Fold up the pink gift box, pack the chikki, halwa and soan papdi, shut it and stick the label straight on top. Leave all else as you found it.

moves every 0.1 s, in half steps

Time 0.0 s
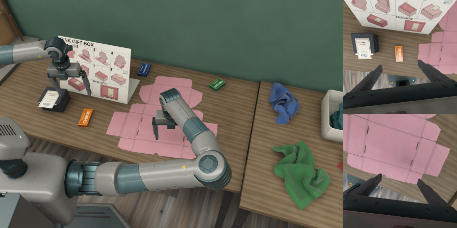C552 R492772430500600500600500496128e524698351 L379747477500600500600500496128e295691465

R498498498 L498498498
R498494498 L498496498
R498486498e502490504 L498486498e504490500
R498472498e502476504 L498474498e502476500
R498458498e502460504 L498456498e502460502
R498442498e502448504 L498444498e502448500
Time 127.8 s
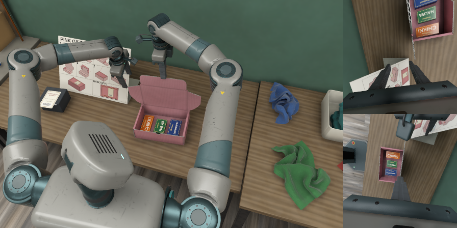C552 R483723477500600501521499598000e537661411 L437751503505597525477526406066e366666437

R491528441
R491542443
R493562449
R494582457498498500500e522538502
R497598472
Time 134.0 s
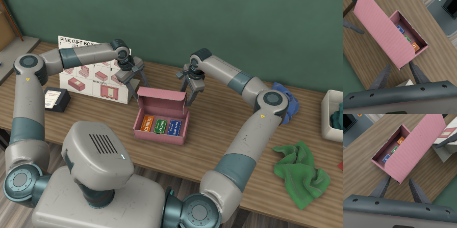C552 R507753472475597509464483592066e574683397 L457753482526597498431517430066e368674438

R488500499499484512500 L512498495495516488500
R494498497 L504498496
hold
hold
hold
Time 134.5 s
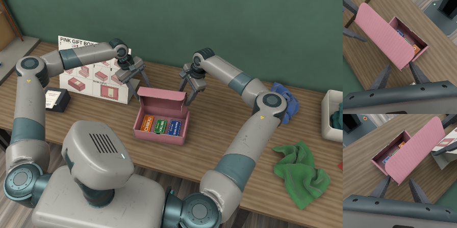C552 R505753472470595506458481589066e573685397 L459753482530595494427519435066e368676439

R496504482510500505500 L496504482507500493500
R493512465519500510500 L493512465515500485500
R493522447529500513500 L489522447524500480500
R491530439535500513500 L487530439528500476500
R490538437541498514500e581538425 L488538437533502473500e403526463
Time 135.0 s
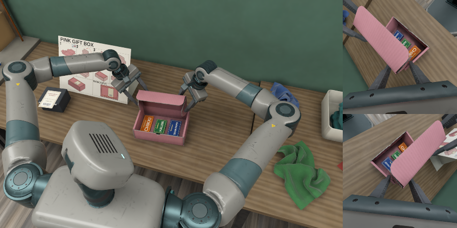C552 R504756465465592520459466585066e583688390 L457756475539592505429534438066e357678436

R489544441545496512500 L489544441537504471500e409538462
R489548447545494512500 L491548447537506471500e419546463
R490548453543494512500 L492550453535506473500
R493546463535494507500 L493546463532506479500
R499538472530496503500 L493538471527504486500
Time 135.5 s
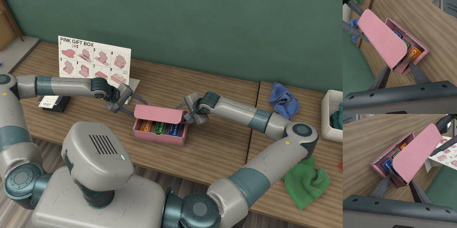C552 R503765457459580544459441570067e595697375 L455765466555580524436559451067e340686428

R506526480 L489526483519502494500
R517512486 L485514493
R554494485494508497500 L486506497
R588478482480518494519
R594460478471526491500 L496500498500500500500
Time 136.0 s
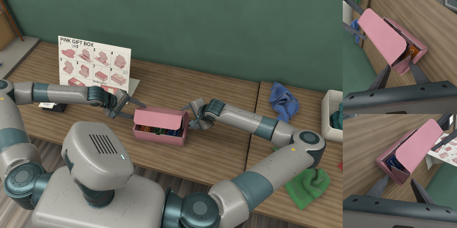C552 R511766453462580546461441571086e600699369 L453768465557577529437563455067e336691426

R576444477465530489500
R540430478463530489500
R508422479461530486500
R486420479461532486500e456424562
R476422480461532486500e443422571
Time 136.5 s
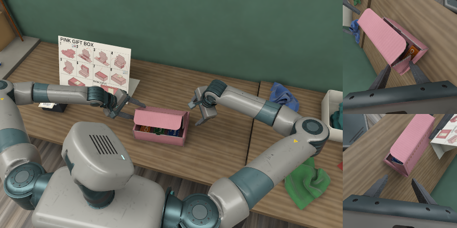C552 R517753450476592531475464590086e598687372 L453768465557577529437563455067e336691425

R463434485461532486500
R451450488461532488500
R432470494461532488500
R420488499463530489500
R409500504463530487500
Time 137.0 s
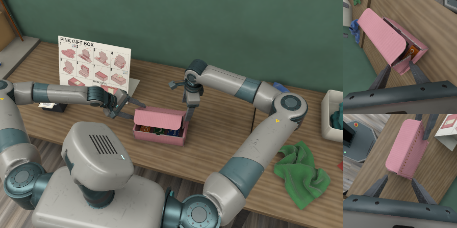C552 R506746448488599509493490599086e584676388 L453768465557577529437563455067e336691426

R403508505463530487500
R401514505463532487500
R401522505463532489500e366508580
R407538504467528489500e373520569
R417548505471524491500e382528558
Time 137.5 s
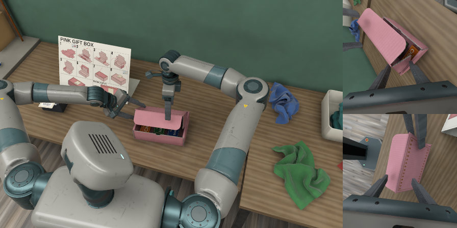C552 R487750450495599486513514598086e559676405 L453768465557577529437563455067e336691426

R442540503480518494500e414530540
hold
hold
hold
hold
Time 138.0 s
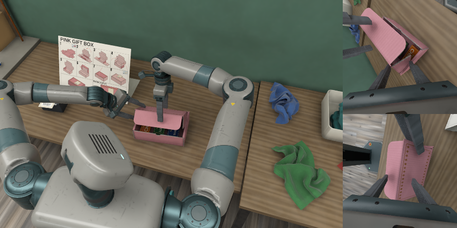C552 R482755451496598480520521596086e549679410 L453768465557577529437563455066e336691425

hold
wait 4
R503514492506498499500
R505528488512498497493
R505534486520498496500
R503530490529500495493
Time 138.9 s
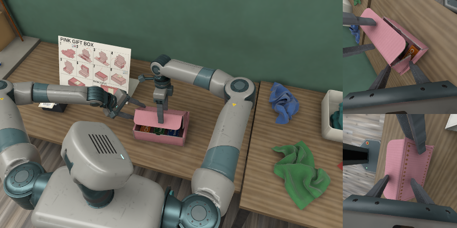C552 R482758450497599485519516597079e551680409 L453768465557577529437563455066e336691425

R501526490533500495500
R501524492535500495500
R501522494535500495500
R502520496535500493490
R502520498537500493500
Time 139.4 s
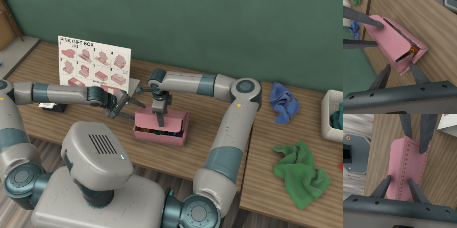C552 R482763449502600507519492598062e556679407 L453768465557577529437563455066e336691426

R502520498537500493500e502492498
R502518502541500494500e498494500
R501514506541500494500e496498502
R501508506533500495500
hold
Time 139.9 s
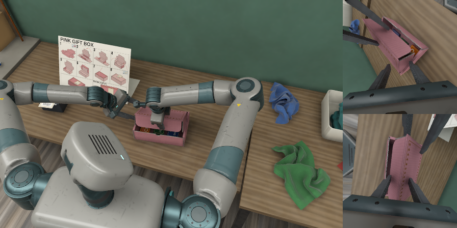C552 R482766450507594532519467593062e556677407 L453768465557577529437563455066e336691426

L500498498
R502500500502500500490
hold
hold
hold
R500502498502500500500
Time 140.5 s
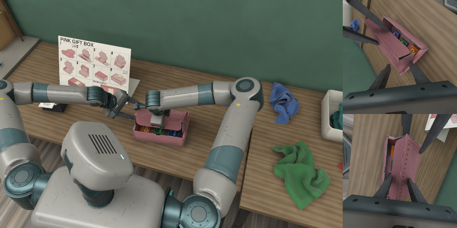C552 R482766450507593536518464591053e556678407 L453768465557577529437563455066e336691425

R501510494510500497500
R501520490518500496500
R499526488523500494500
R499528488522500496500
R499526488520500496500
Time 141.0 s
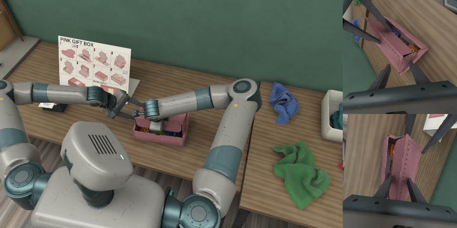C552 R482769449510588546517453587053e554680408 L453768465557577529437563455066e336691425

R499524488516498497500
hold
hold
hold
R500504496500500500500
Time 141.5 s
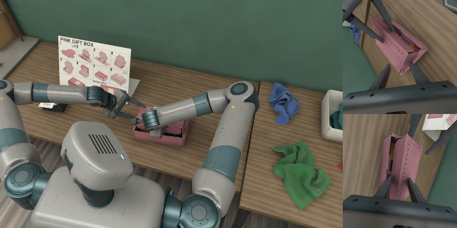C552 R482772449511585552516447583053e553684409 L453768465557577529437563455066e336691425

R500502496
hold
hold
R501504492486500503517 L461486507
R499504486473500506500 L420474517502498500468
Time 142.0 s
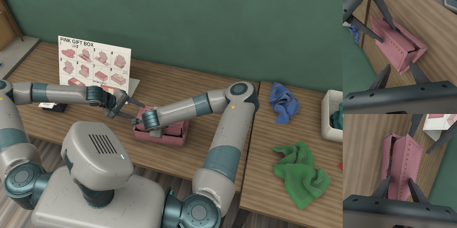C552 R482772448510586550517449584070e553684409 L451767466557577529437563455066e335691425

R499504484463500507500 L382472521504494498500
R498502482459500508500 L364480520506488497500e403482421
R496504480457500508500 L358494513510480495500
R496506478459500508500 L356502511512474495500
R496512480 L355510507515470493500
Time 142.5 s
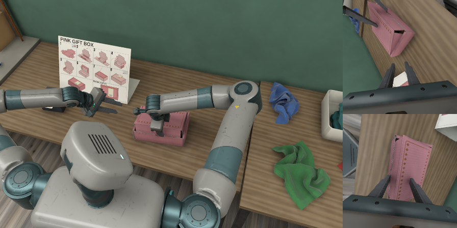C552 R481773445506596527519473594071e556682408 L424765470555574539443567453034e316689410

R498522482484500505503 L353512507517468493500
R499532484496500502500e494518503 L351514507517468493500
R499536488 L353512505517468493500
R501534490496500500500 L351514505517468493500
R501530494492500501500 L351514505517468493500
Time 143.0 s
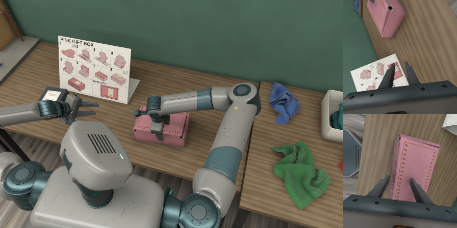C552 R480778443505597523519477595074e555685408 L396768472549566557457575450034e300693388

R502522496 L351514505517466493500
R502516496494500501497 L359512505517468493500
R502510496496500502497 L395508503512476495500
hold
hold
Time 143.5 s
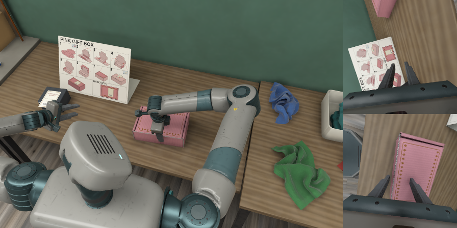C552 R480781443504598520519480596071e555687408 L374770473540559570469581450034e293693372

hold
hold
hold
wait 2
R506464501498500500500 L456502500504490498500
R513432509494500499500 L411506502510480495500
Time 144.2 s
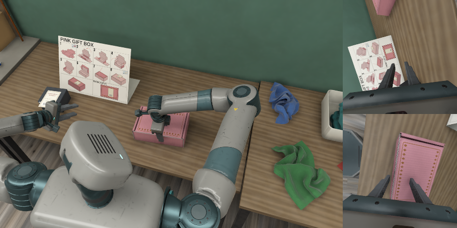C552 R481779443504598519519480596071e555686408 L371771474539558572470581450034e292693371

R533416531488500501500 L369510502515472493500
R552426549480502504500 L356512499517470493500
R570454567473502506500 L351512501517470493500
R581478578471502507460 L351512503517468493500
R585496584469500507460 L351512503517468493500
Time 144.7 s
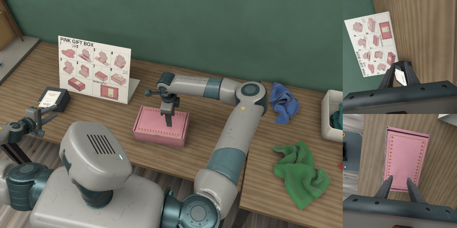C552 R492768454501600505521495598035e560681405 L343773475525548584484587454034e289690362

R581504580471500505460 L357510501517470491500e496496474
R559504558480500504469e481520510 L396506499513478493500e498500482
L440502499e501504490
R515498511 L476496498
R508498503
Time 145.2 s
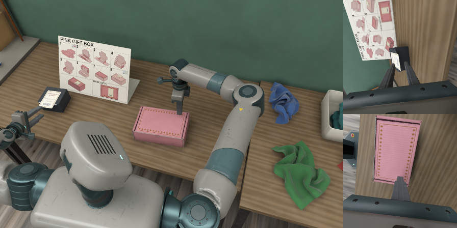C552 R501769463499600493521507598000e559684406 L327775476517542589492591458034e288690358

hold
hold
hold
hold
L504504520
L508510541500498502500
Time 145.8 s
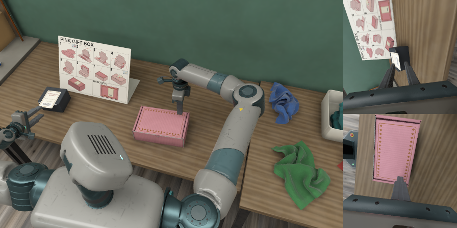C552 R501769463499600494521507598000e559684406 L327775477517542589492591459034e288690358

L509512553
L509508551
L508500545
L509496537
L508494525
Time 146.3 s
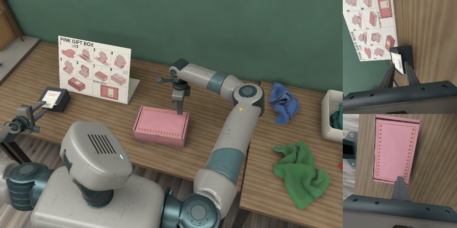C552 R501769463499600494521507598000e559684406 L329777486516543589492590458034e291694365

hold
hold
hold
L500496500
L500496498500500500466
hold
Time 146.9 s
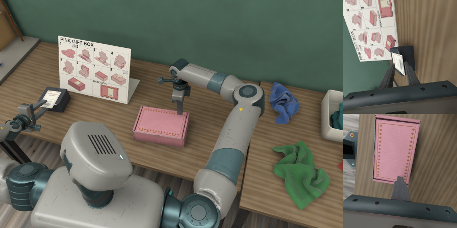C552 R501769463499600494521507598000e559684406 L329776488516543589492590458033e291694367

hold
hold
hold
hold
L500494496
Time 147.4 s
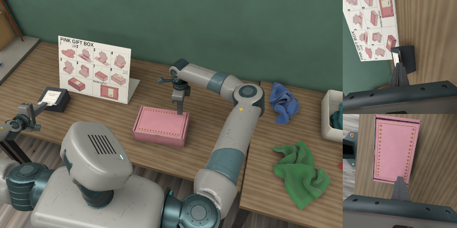C552 R501769463499600494521507598000e559684406 L329776488516542589492591459000e291694367

L500486496
L500472496
L500458496
L500444496
L506430497
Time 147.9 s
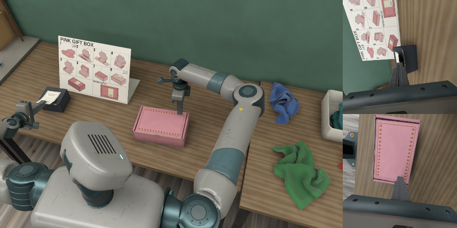C552 R501769463499600494521507598000e559684406 L329771488516543589492590458000e290692364

L520414496
L545404496
L581414493500502500500
L614434488
L636452486498502500500
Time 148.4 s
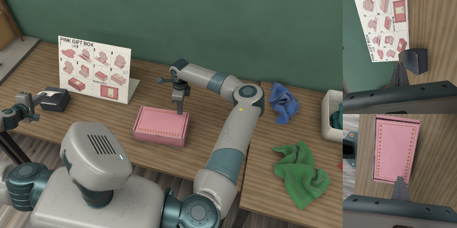C552 R501769463499600494521507598000e559684406 L338756487516543589492590458000e289689361

L646462485
L648466485498502502500
L650466485e526520585
L650466485498502502500
L650464485
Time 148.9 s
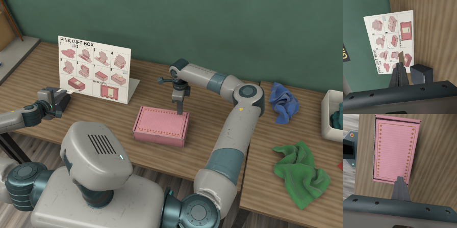C552 R501769463499600493521507598000e559684406 L366749485516544588491590457000e293693373

L650464485498502500500
L650466485
L650464485498500500500
L650468483498500500500
L651476477496500500500e597522631
